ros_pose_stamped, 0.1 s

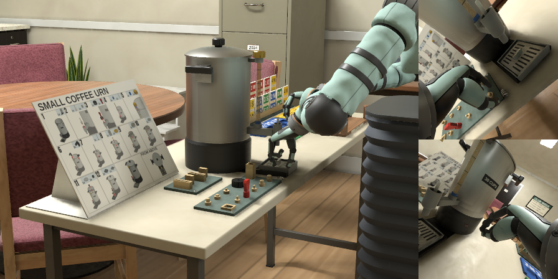R 451 -94 132, 38 38 -84, 86 18 47, 0, tips 11 37 104, 21 40 102, 2 41 103. L 377 138 55, 0 0 -100, -100 -2 0, 16, tips 13 -19 104, 13 -59 105, 5 -37 62. Base. Camera -286 1744 548, 47 -85 -24, -88 -48 0
right_pose: {position: {x: 0.4514, y: -0.0940, z: 0.1317}, orientation: {x: 0.575, y: 0.768, z: 0.277, w: 0.043}}
right_gripper: {position: 0.0000}
right_thumb: {thumb_x: 0.0110, thumb_y: 0.0372, thumb_z: 0.1036}
right_index: {index_x: 0.0205, index_y: 0.0395, index_z: 0.1019}
right_middle: {middle_x: 0.0018, middle_y: 0.0408, middle_z: 0.1030}
left_pose: {position: {x: 0.3773, y: 0.1378, z: 0.0547}, orientation: {x: 0.714, y: -0.700, z: -0.002, w: 0.000}}
left_gripper: {position: 0.0158}
left_thumb: {thumb_x: 0.0129, thumb_y: -0.0193, thumb_z: 0.1042}
left_index: {index_x: 0.0132, index_y: -0.0587, index_z: 0.1047}
left_middle: {middle_x: 0.0050, middle_y: -0.0365, middle_z: 0.0622}
base: {forward: 0.0000, left: 0.0000, turn_left: 0.000}

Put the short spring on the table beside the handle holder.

right_pose: {position: {x: 0.4513, y: -0.0938, z: 0.1318}, orientation: {x: 0.575, y: 0.768, z: 0.277, w: 0.043}}
right_thumb: {thumb_x: 0.0107, thumb_y: 0.0356, thumb_z: 0.1043}
right_index: {index_x: 0.0210, index_y: 0.0394, index_z: 0.1011}
right_middle: {middle_x: 0.0016, middle_y: 0.0408, middle_z: 0.1030}
left_pose: {position: {x: 0.3798, y: 0.1317, z: 0.0482}, orientation: {x: 0.714, y: -0.701, z: -0.001, w: 0.001}}
left_gripper: {position: 0.0119}
left_thumb: {thumb_x: 0.0133, thumb_y: -0.0238, thumb_z: 0.1031}
left_index: {index_x: 0.0133, index_y: -0.0554, index_z: 0.1042}
left_middle: {middle_x: 0.0049, middle_y: -0.0366, middle_z: 0.0612}
